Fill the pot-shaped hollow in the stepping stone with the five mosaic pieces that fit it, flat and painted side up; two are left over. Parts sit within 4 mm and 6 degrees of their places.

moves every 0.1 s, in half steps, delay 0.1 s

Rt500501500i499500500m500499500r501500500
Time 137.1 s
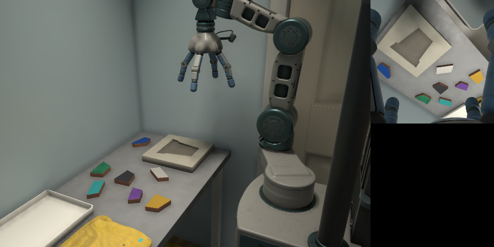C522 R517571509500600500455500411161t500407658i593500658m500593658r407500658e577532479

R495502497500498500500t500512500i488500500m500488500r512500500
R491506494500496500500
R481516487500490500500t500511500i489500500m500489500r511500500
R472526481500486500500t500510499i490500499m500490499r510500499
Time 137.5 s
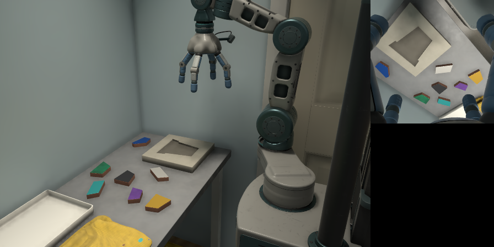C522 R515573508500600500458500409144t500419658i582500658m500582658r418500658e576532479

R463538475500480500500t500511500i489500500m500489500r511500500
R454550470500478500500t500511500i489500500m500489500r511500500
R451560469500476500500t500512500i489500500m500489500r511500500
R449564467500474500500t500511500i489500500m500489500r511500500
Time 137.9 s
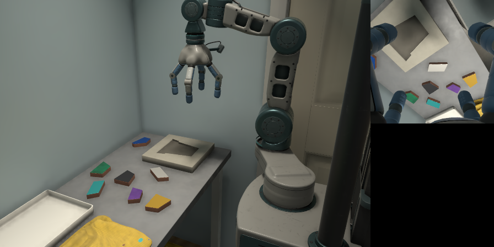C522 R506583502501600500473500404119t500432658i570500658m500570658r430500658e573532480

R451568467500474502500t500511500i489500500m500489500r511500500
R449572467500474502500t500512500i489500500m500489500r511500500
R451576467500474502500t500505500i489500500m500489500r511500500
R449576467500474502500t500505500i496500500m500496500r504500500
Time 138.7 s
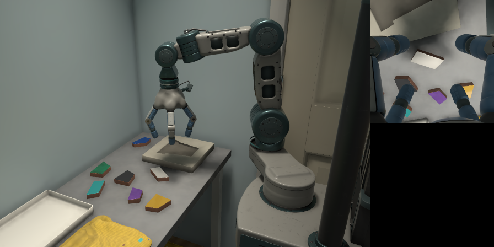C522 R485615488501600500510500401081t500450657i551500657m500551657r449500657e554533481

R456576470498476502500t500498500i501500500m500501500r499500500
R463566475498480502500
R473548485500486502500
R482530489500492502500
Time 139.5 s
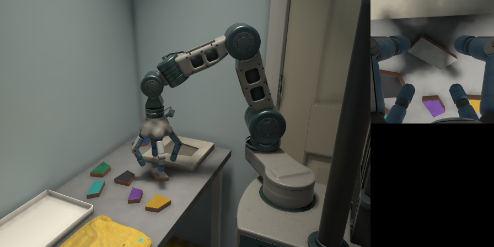C522 R475631481500600500527500404084t500449657i551500657m500551657r449500657e541535480

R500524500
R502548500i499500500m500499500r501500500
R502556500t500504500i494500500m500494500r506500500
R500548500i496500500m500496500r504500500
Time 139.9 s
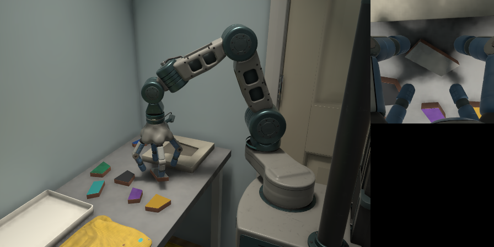C522 R476639481500600500527500404082t500449657i550500657m500550657r450500657e537537480

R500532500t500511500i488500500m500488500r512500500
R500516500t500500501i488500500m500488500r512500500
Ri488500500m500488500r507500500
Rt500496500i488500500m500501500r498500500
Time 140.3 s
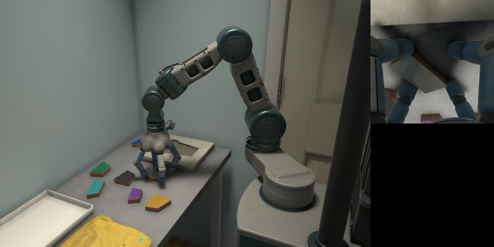C522 R475643481500600500527500404071t500452658i538500657m500542658r456500658e535538480

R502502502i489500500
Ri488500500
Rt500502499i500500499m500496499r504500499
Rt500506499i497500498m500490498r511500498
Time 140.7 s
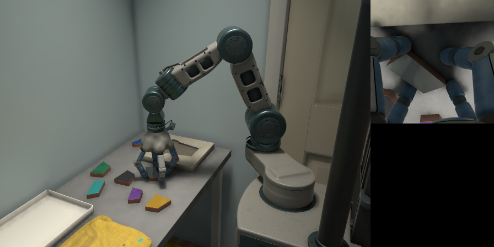C522 R476644482500600500526500404074t500450657i526500657m500543658r453500658e535538480

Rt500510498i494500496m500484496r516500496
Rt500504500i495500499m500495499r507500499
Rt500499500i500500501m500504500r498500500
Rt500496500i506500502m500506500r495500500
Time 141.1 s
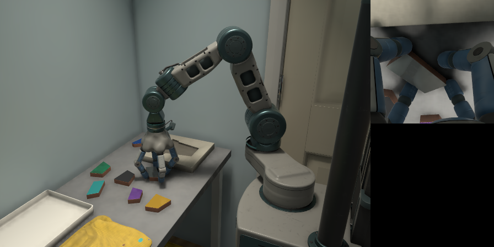C522 R476644482500600500526500404070t500451657i523500655m500540657r455500658e535538480

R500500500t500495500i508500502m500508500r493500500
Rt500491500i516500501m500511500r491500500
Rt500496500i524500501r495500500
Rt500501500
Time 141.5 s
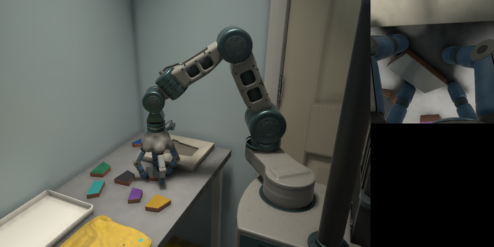C522 R476644482500600500526500404088t500443657i538500657m500550657r447500658e535538480

Rt500504500i514500500
R500496500
R500488500
R498476500
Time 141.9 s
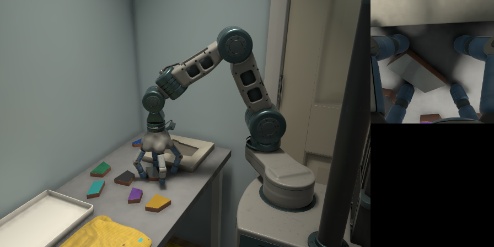C522 R476643482500600500526500404087t500447657i552500657m500552657r447500658e536537480

R496464501500504500500
R490460502500512500500t500505500i495500500m500495500r505500500
R478464504500524500500
R474476505500530500500t500505500i495500500r505500500
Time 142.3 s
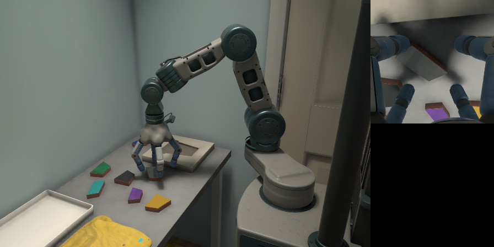C522 R474635482500600500518500402080t500451657i549500657m500550657r450500658e537536480

R476488505500528500500t500502500e486508503
R484494503500520500500t500505499i492500499m500493499r508500499e489510504
R492498502t500502500i497500500m500498500r503500500
R498500500500502500500t500505499i492500498m500493499r508500498
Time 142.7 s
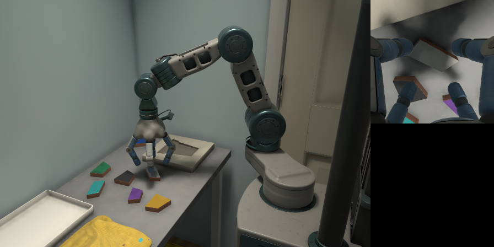C522 R470633483500600500503500400071t500455657i544500657m500545657r456500657e535537480

Rt500499500i503500500m500502500r498500500
R500500500
R500502500t500497501i505500501m500503501
R502520500500498500500
R502538500500496500500
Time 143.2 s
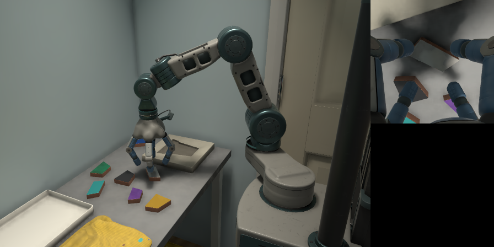C522 R470634483500600500503500400074t500454657i546500657m500546657r454500657e535538480

R502546500
R502542500500498500500t500506500i494500500m500494500r505500500
R502528500t500512500i488500500m500488500r511500500
R500514500t500512500i488500500m500488500r511500500
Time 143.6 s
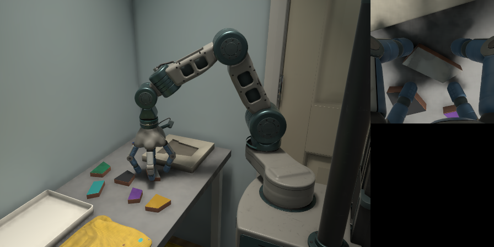C522 R470643483500600500505500400069t500456658i544500657m500544657r456500657e531540481

Rt500499500i488500500m500501500r511500500
Ri488500500m500501499r511500500
R500504500i488500500r511500500
Rt500503499i496500500m500497499r505500500
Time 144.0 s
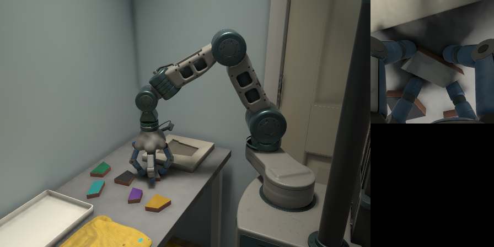C522 R470644483500600500505500400068t500457658i529500657m500543658r469500657e531540481

Rt500507498i498500498m500491498r502500498
Rt500510498i494500496m500486497r505500496
Rt500511497i490500494m500483496r509500495
R500492500
R500482500i492500496r507500497
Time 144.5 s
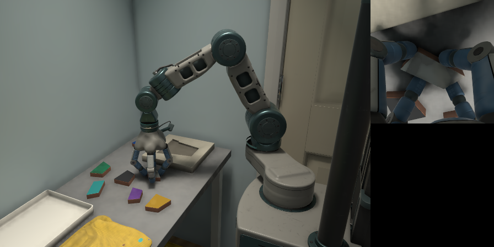C522 R470644483500600500505500400064t500459657i525500656m500542657r474500655e531540481

R501466506500502500500i493500497
R505448517500508500500
R511448535500516500500
R516466552500524500500
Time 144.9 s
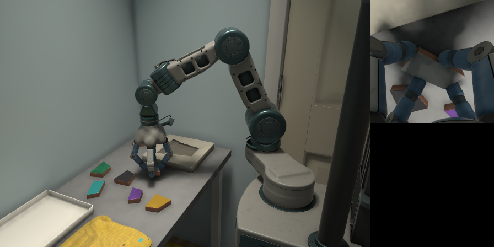C522 R471635485500600500501500400063t500459657i525500656m500542658r474500655e536537482

R522486571500532500500
R526494585500538500500
R528498594500540500500
R529500596500542498500
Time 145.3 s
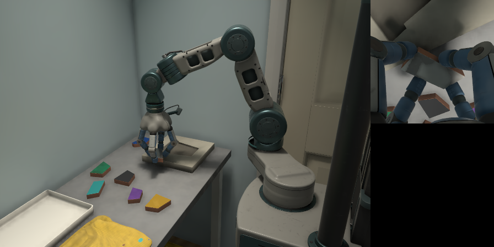C522 R476632501500600500477500403063t500459657i525500656m500542658r474500655e540537487

R531500596500542498500
R530500594502542500500
R529504586502540500500
R522508573502534500500
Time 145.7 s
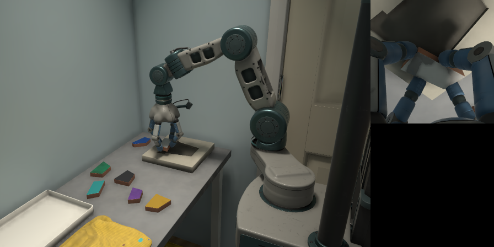C522 R482633521500600500449500414063t500459657i525500656m500542658r474500655e541539494

R516512554500524500500
R511514535500514500500
R506512519502508500500i494501498m500483495r506501498
hold
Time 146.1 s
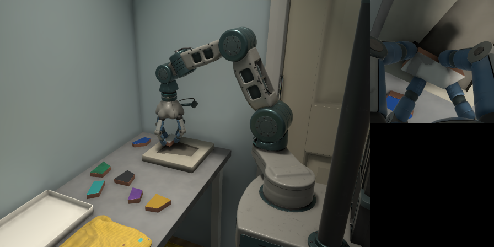C522 R485635531501600499436500423063t500459657i525500656m500542658r474500655e540540497

hold
hold
hold
R500500500
R500504500
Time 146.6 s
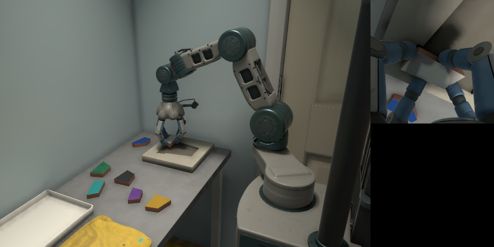C522 R485636532501600500435501424063t500459657i525500656m500542657r474500656e540540497

R500508502498500500500
R500510500502500502500
R502510498508502500500
R501506496510500500500
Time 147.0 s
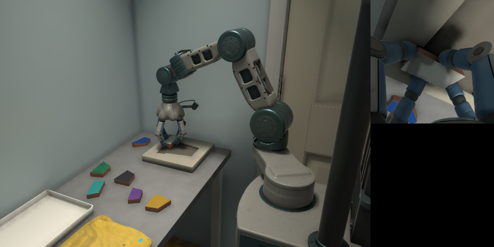C522 R485637532500600501435501424063t500459657i525500656m500542657r474500656e540540497

Rt500510497i494501497r505501498
Ri494501497r505501498
Ri494501498m500483494r505501498
hold
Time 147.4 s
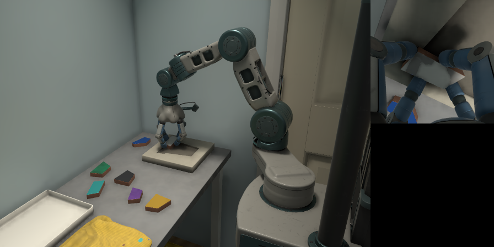C522 R485638532500600505435504424063t500459657i525500656m500542657r474500656e540540496

Ri495501498r505501498
Ri494501498r505501498
Rt500507499i496501499m500488497r503501499
Rt500502500i499500500m500496500r501500500
Rt500499500i501500500m500501500r499500500
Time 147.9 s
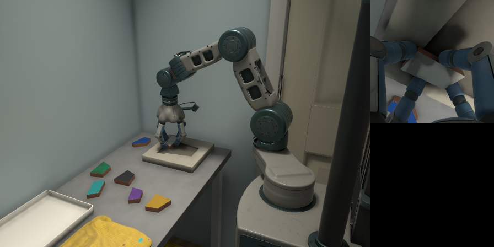C522 R485638532500600505435504424064t500459657i526500656m500542657r474500656e540540496

Rt500497500i503500500m500503500r497500500
Rt500495500i507500500m500505500r493500500
Rt500490500i520500501m500509500r480500501
Rt500492500i518500501m500505500r483500501
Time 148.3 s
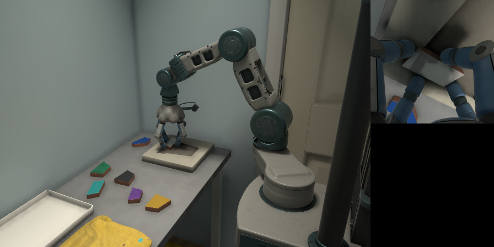C522 R485638532500600505435504424075t500454657i533500657m500547658r466500656e540540496

Rt500498500m500500499r487500501
Rt500503500m500497500
hold
Ri501500500
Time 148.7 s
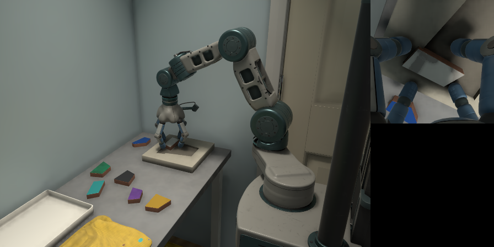C522 R485638532500600505435504424076t500452657i546500657m500547657r455500657e540540496

Rt500501500r498500500
Rr498500501
Rr498500501
R500494500r498500501
R500482500t500499500i502500500m500501500r497500500
R494472503500502500500t500496500i504500500m500504500r495500500
R485466505i504500500r497500500
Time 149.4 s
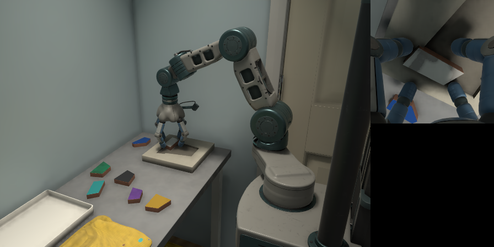C522 R485635532500600505435504424076t500452657i547500657m500547657r452500658e541539495

R470474512498504500500e483512509
R455488519498508500500
R440498526498510500500
R426500530496510501500
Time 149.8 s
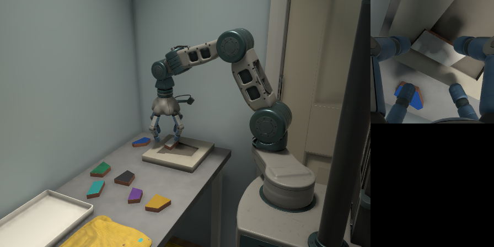C522 R478631535500600504432503427082t500449657i550500657m500550657r449500658e534543498

R421500534496512501500
R419502536498512500500
R426502530498510500500
R439504524498510500500
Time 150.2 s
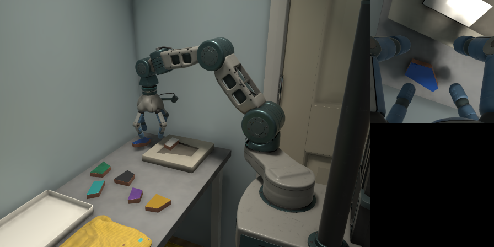C522 R461631541501600501426501433083t500449657i550500657m500550657r449500658e518552503

R459506518
R472512512500504502500
R483512507
hold
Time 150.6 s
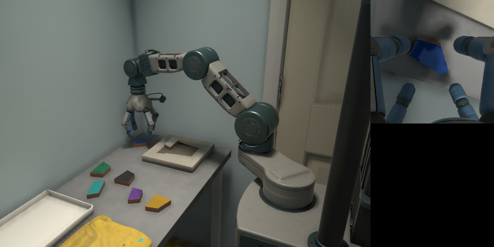C522 R453633545501600500423500436083t500449657i550500657m500550657r449500658e512557506

hold
hold
R500520500
R500540500
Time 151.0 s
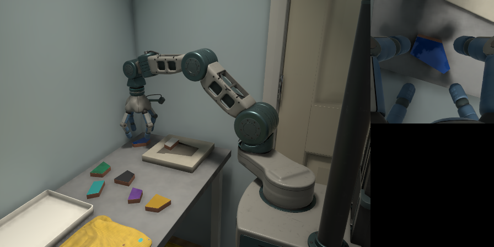C522 R452633545500600500423500436083t500449657i550500657m500550657r449500658e512557506

R500548500
R500540500t500506500i494500500m500494500r507500500
R500528498t500512500i488500500m500488500r513500500
R500514500t500512500i488500500m500488500r513500500
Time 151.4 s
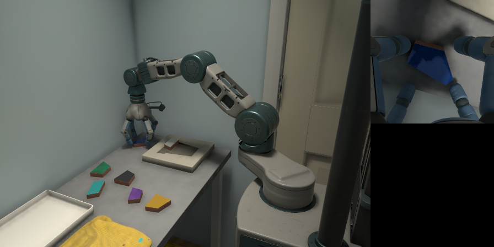C522 R452643545500600500423500436078t500452657i548500658m500548657r452500658e511560507

Rt500499500i488500500m500501500r513500500
Ri488500500m500501499r513500499
Ri488500500r513500499
R502502498500502500500i501500500r513500500
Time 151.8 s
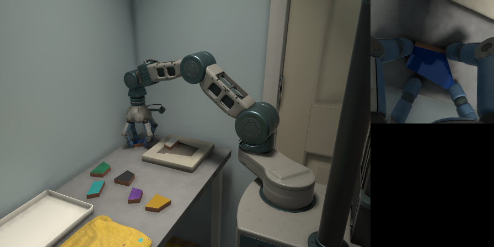C522 R452644545500600500423500436076t500453658i535500658m500548658r468500658e511560507

R500500500t500504499i498500499m500496499r501500499
R500500500t500508498i495500497m500491498r503500497
Rt500511498i486500495m500486497r506500495
R500492500t500511498m500486497r510500495
